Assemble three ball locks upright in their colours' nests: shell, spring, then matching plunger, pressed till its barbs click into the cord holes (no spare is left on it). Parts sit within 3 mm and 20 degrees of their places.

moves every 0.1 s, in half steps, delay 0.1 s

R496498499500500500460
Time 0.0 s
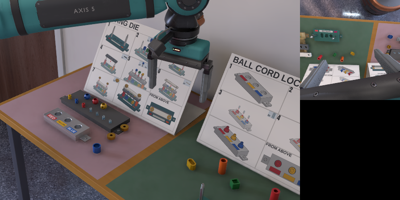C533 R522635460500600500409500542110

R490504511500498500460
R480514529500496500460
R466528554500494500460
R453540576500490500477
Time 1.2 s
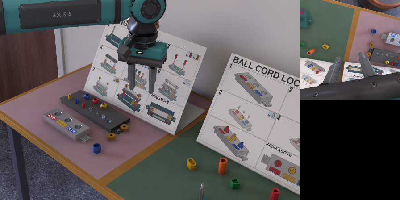C533 R500657497500600499404500527041

R442552595502488500500
R442552595502488500500
R442552595502488500500
R441552597502488500500
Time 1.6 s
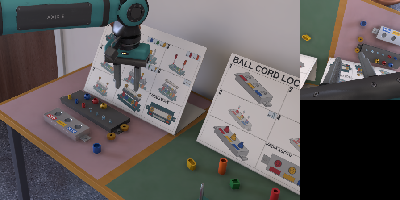C533 R490667515500600500402500519041

R441552597502488500500
R444552595502488500500
R444552595502488500500
R444552595502488500500
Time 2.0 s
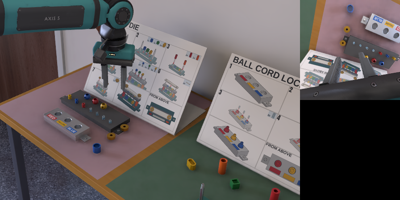C533 R480677533500600500401500512041

R447546585502488500500
R455538570500490500500
R469524548
R482512530502496500500
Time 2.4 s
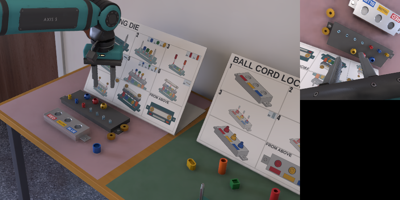C533 R471685548500600499400501505041

R492504513
hold
hold
hold
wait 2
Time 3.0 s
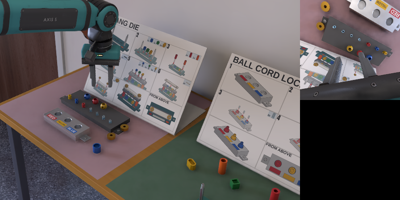C533 R470687550500600500400500503041

R496496497
hold
hold
R498496498
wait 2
R498502500500498500490
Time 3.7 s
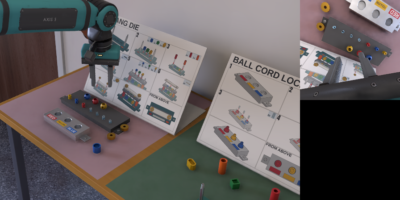C533 R469686550500600500400500503041

R500524502500486500500
R501548504500470500500
R501566506500460500500
R501566506500460500500
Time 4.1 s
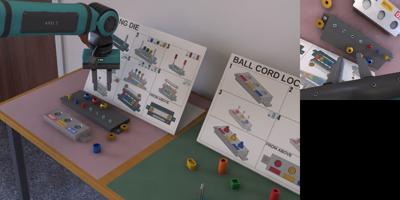C533 R470692551500600500400500492031

R499548504500470500500
R500526502500482500500
R498508500
hold
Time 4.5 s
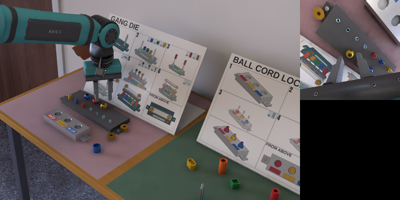C533 R470701552500600500403500474031

hold
hold
R500512500
R500524500
R500530500
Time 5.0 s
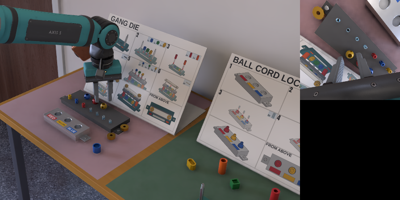C533 R470702552500600500403500474031

R498526498
R498518498
R498510500
R498504500
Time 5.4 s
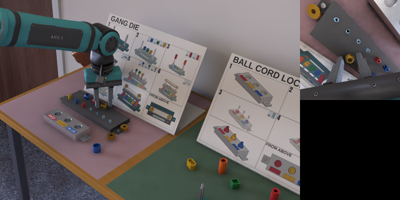C533 R470707552500600500403500474031

hold
hold
R498498500500500500469
hold
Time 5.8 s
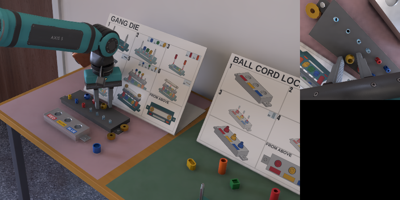C533 R470708552500600500403500474031

hold
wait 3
R498478498
R496458497500498500500
R486450488500484500500
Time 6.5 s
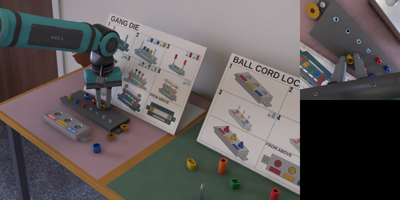C533 R470707552500600500403500474019

R471460476500466500500
R455476461500444500500
R442488451500430500500
R435496446500422500500
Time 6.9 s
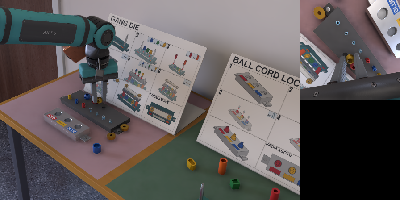C533 R466700548500600500410500456019

R433498444500418500500
R433498444500418500500
R435498446500420500500
R444498453498432500500
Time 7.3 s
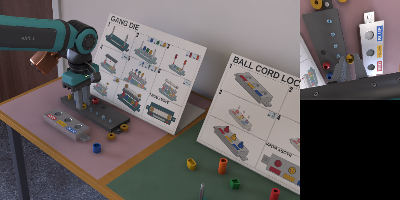C533 R454700538500600501444501417019

R457498463498446502500
R473498476498466502500
R484498486500480502500
R493496493500492500500
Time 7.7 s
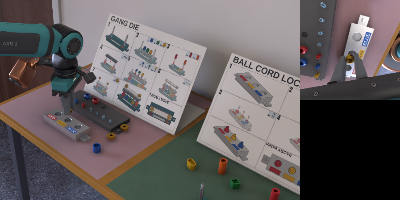C533 R446700531500600500477500403019

hold
hold
hold
R498514500
R498530500
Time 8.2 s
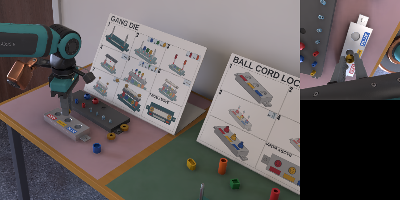C533 R445699531500600500481500402019

R498536500
R500532500
R500522500
R500514500
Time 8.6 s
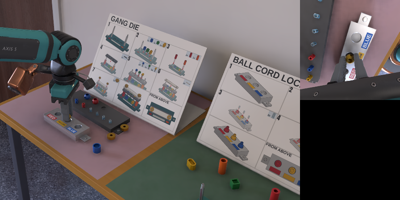C533 R445705531500600500481500402019

hold
R498500498500500500511
hold
hold
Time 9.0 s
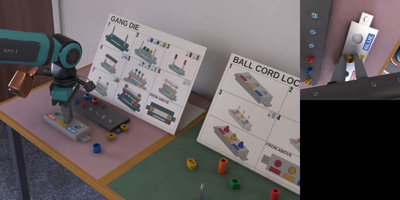C533 R445707531500600500481500402021

R498500498
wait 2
R498486498
R500474502
R510466518
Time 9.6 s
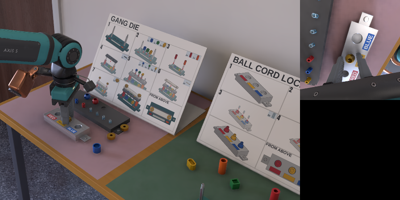C533 R445706531500600500481500402030

R523472538
R539484562500498500500
R551492580
R558496589
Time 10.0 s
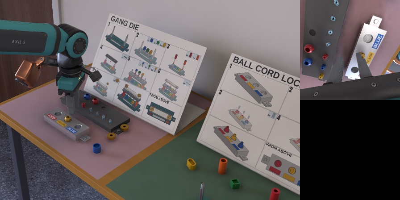C533 R450702539500600500482500402030

R558498589
R549498578
R537498562502498498500
R523498538
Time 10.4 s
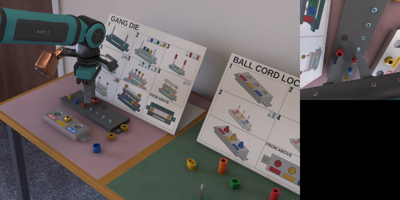C533 R460702555499600499482499402030

R511498520
hold
R500496502500500500500
hold
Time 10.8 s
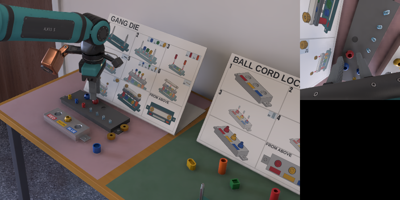C533 R463702559500600500483500402030

hold
hold
R498510498
R498522498
R500528500
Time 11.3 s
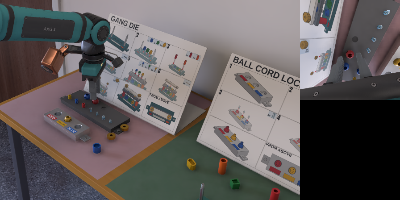C533 R463702559500600500483500402030

R500524500
R498516500
R498510498
hold
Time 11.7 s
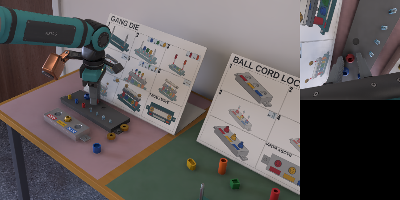C533 R463707559500600500483500402030

hold
hold
R498498500500500500470
hold
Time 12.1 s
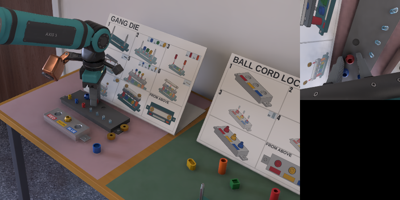C533 R463708559500600500483500402030

hold
hold
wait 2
R498478498
R496460497500502500500
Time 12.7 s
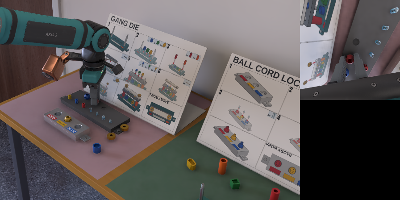C533 R463708559500600500483500402019

R487452490500514500500
R476460482500530500500
R462476470500548500500
R451488463500562500500
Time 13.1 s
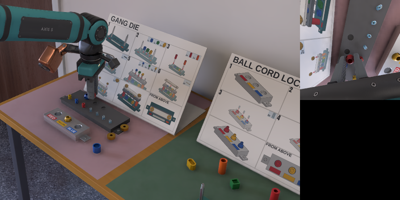C533 R460701557500600500471500404019

R444496457500570500500
R442498457500572500500
R442498457500572500500
R444498457502572500500
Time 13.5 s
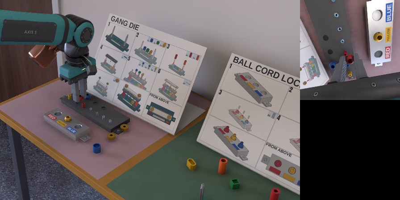C533 R450700549500600500433500426019

R444498457502572500500
R446498458500570500500
R453496465500560500500
R462498472500548500500
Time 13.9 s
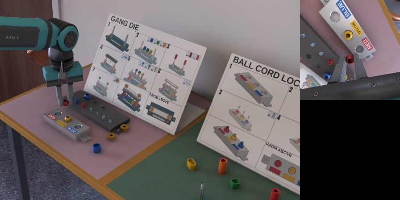C533 R440700542500600500407500463019

R474498482500532500500
R485498490500518500500
hold
R498498498
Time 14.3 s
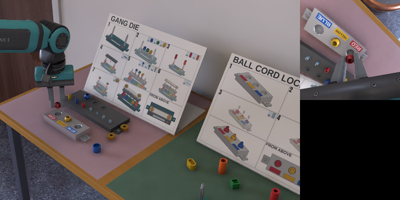C533 R436700539500600500402500482019

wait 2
R498512498
R498526498
R500534498
R500530498
